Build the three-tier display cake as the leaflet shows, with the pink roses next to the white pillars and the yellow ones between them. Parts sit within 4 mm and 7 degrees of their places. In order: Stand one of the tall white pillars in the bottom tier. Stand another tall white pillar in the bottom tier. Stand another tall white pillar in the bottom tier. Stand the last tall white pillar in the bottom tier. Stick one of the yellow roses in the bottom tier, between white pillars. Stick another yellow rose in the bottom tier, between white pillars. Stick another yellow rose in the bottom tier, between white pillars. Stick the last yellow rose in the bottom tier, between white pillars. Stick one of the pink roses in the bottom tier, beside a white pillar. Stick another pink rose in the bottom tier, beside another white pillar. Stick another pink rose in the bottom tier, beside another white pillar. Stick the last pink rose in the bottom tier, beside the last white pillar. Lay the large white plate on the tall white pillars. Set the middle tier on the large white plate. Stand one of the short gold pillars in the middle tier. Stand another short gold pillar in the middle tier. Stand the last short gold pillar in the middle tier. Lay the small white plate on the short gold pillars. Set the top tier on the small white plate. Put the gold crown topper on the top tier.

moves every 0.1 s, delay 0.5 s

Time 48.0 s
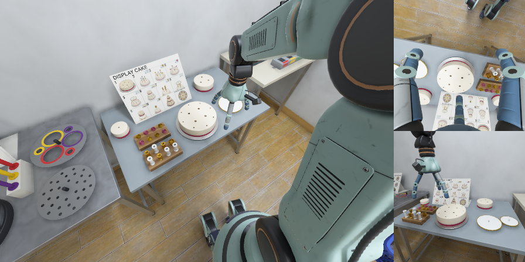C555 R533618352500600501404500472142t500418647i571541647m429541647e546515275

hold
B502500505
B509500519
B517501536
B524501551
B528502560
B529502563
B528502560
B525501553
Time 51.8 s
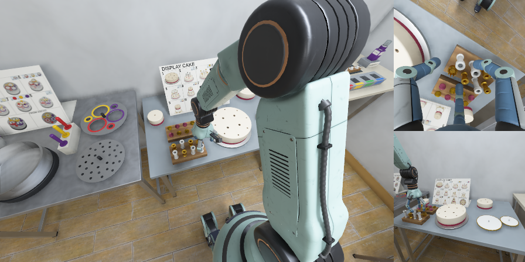C555 R506660339500600500404500472064t500453647i532518647m468518647e530527293

Rt500505499i495497498m505497498
Rt500500501i507504502m493504502
hold
hold
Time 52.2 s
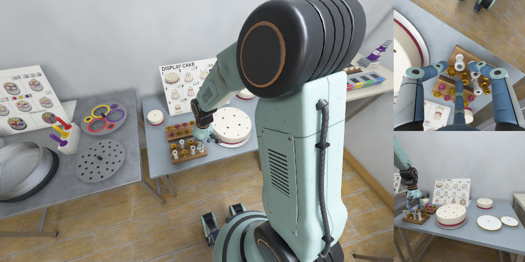C555 R506661339500600500404500472043t500468647i524514647m476514647e530527294

Ri503502501m497502501
hold
hold
R500505499
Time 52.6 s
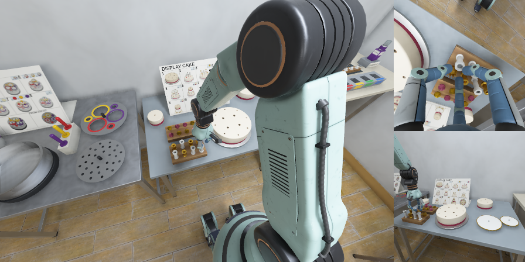C555 R506661339500600500404500472025t500475645i516509644m484509644e530527294

R500509498499500500500
R500512499
R500512500
R500511500
R500508500t500504500i496498500m504498500
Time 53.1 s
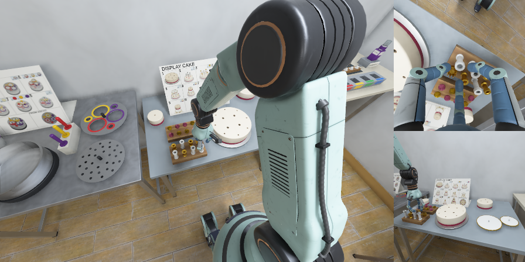C555 R506660339500600501404500472038t500473646i523513646m477513646e530527294

R500505500
R500503500t500504500i496498500m504498500
Rt500504500i496498500m504498500
Rt500504500i496498500m504498500
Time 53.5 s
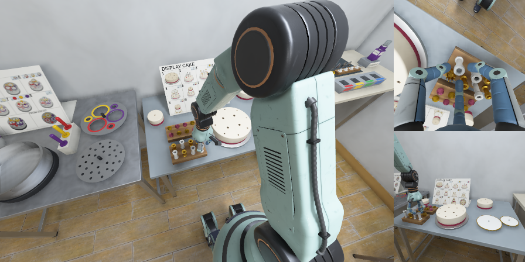C555 R506665338500600500404500472038t500473646i523513646m477513646e529530297

Rt500504500i496497500m504497500
Rt500504500i496497500m504497500
R500499500t500504500i496497500m504497500
R500494500t500503499i495497498m505497498
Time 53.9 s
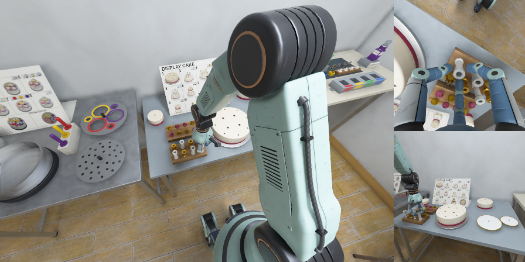C555 R506668338500600500404500472030t500477646i520511647m480511646e528531298

R500487500t500507496i490495494m510495494
R501478500t500510494i486492491m514492491
R503472503t500510495i487493492m513493492
R513471514i488493493
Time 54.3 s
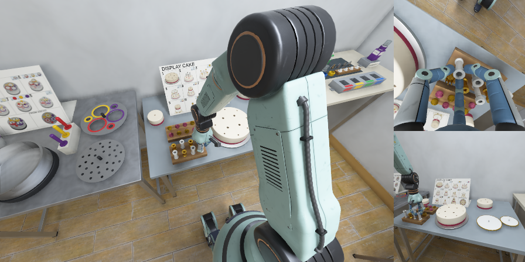C555 R506668338500600500404500472021t500481647i516509647m484509647e528531298

R523472525
R530478531
R532484534
R533488536
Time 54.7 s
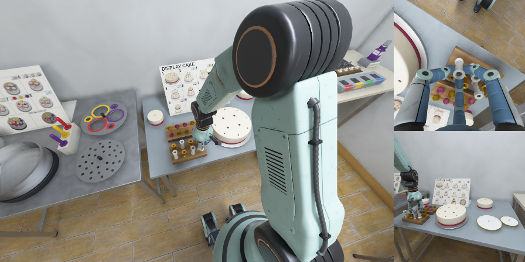C555 R506662338500600500404500472019t500482646i515508646m485508646e530528295

R533490536
R534492535
R534493535
R534495536
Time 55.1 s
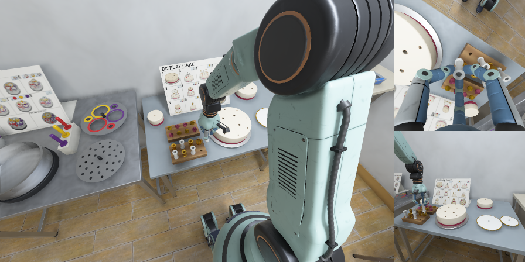C555 R515651348499600500404499472018t500482646i515508646m486509646e536525292

R533497535m511492494
R535499536
R534500536
R529503531
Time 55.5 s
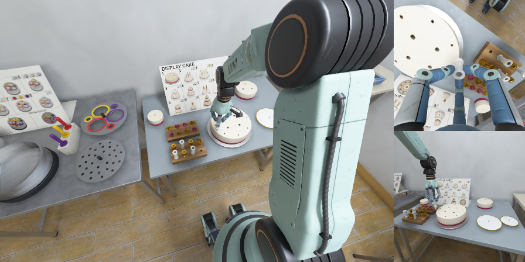C555 R529646363499600499404499472018t500482646i515508646m486509646e541528298

R522505524
R515507516
R509507510
R505505505
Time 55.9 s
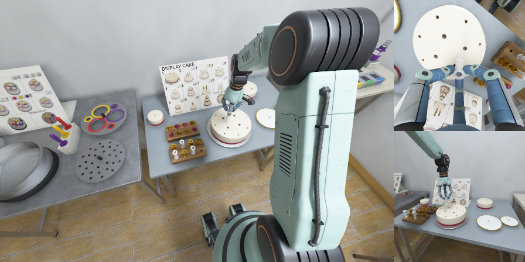C555 R544644379500600499404499472018t500482646i515508646m485508646e547534307

hold
hold
hold
R499505499
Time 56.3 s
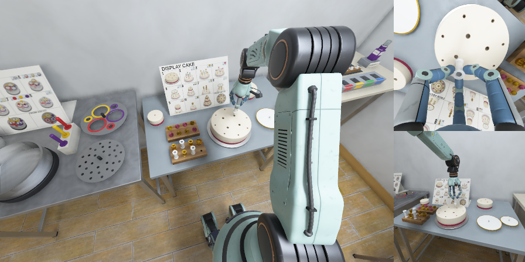C555 R554646390500600499404500472018t500482646i514508646m485508646e551542314

R499509499
R500509500
R500508501
R500509500
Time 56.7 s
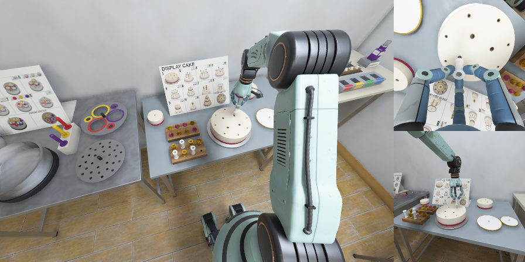C555 R555647391500600500404500472018t500482646i514508646m485508646e552543315

R499510500
R499509500
R500508500i489493494m512494494
R500506499
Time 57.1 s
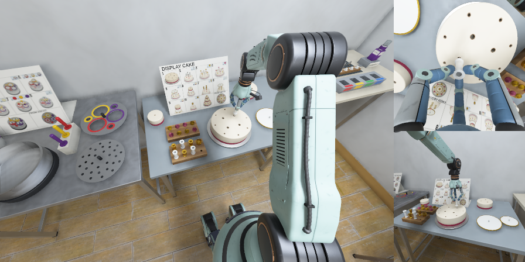C555 R555651391500600500404500472018t500482646i514508646m485508646e552544316

R500504500
R500502500
hold
hold
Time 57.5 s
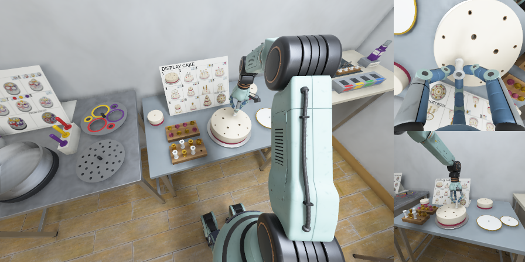C555 R555655391500600500404500472018t500482646i514508646m485508646e552546317

Rt500507497i491495496m509494496
Rt500502499i497498499m503498499
Rt500499500i501500500m499501500
Rt500497500i503501500m497502500
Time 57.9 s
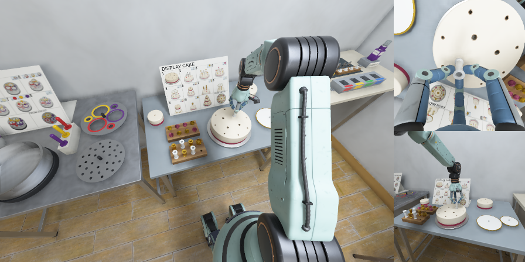C555 R555656391500600500404500472019t500482646i515508646m485509646e552547318

Rt500495500i504502500m496502500
Rt500492500i507505500m492504500
Rt500495500i506504500m494503500
hold
R500499500
R500493500t500500501
R499486499
R495479496
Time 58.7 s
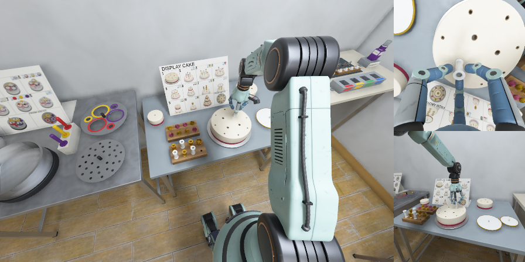C555 R555656391500600500404500472027t500477646i518510646m482511646e552547318

R489476490
R477481479
R466489469
R460496464
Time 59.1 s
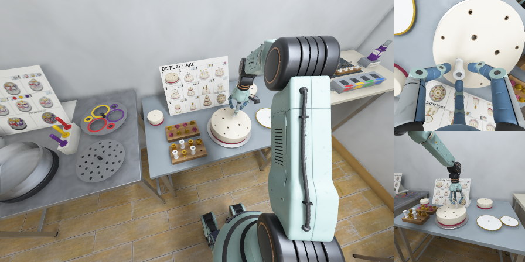C555 R555655391500600500404500472037t500473646i523513646m477513646e552546317

R460501464
R460504464
R462506465
R461508464
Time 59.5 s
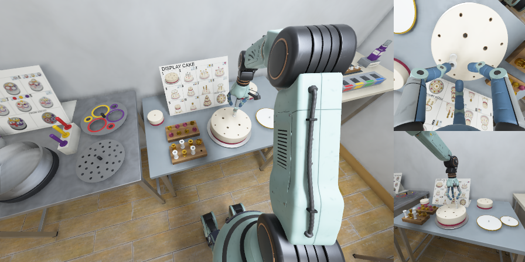C555 R550647386500600500404500472037t500473647i524513646m477513646e549539311

R460509464500500500500
R461510465
R461511464
R462513465
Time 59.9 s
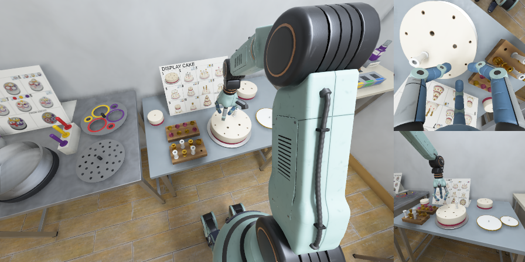C555 R533646370500600500404500472037t500473647i524513646m477513646e542531302

R464514467
R469514472
R474514477
R483513484
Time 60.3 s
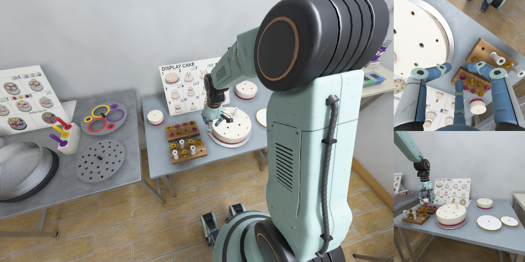C555 R516650355501600501404501472037t500473647i524513646m477513646e536527295

R490511490
R495507496
hold
R500500500
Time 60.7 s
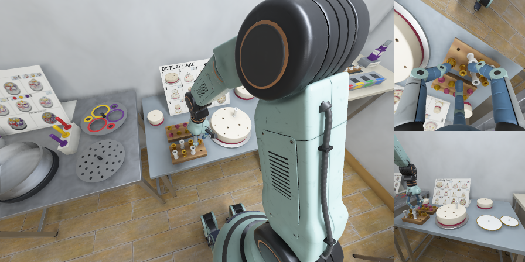C555 R500656340501600501404501472037t500473647i524513646m477513646e529527292

hold
R500501500
R500504500
R501508500
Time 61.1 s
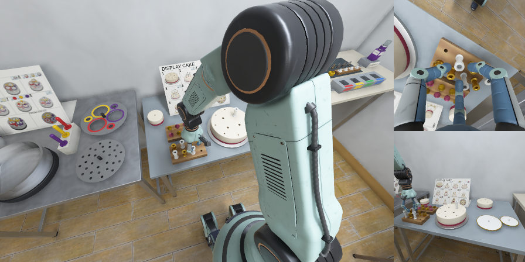C555 R495661335500600500404500472037t500473647i524513646m477513646e525528293

R501511499
R500513499
R500511500
R500508500t500505500i496498500m504498500
R500505500
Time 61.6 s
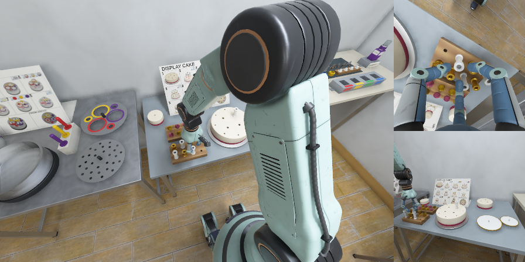C555 R495661335500600500404500472037t500473647i524513646m477513646e525529293

R500503500t500506499
Rt500505500i496498500m504498500
Rt500505500i496498500m504498500
Rt500504500i496498500m504498500
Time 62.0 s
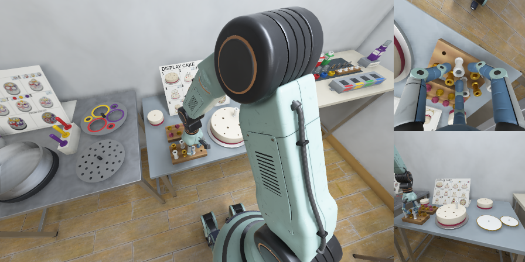C555 R495666335500600500404500472037t500473647i524513646m477513646e523531296

Rt500505500i496498500m504498500
R500499500t500500499i499499500m499500500
R500494500t500504498i495497498m505496498
R500486500t500508496i490494495m511493494
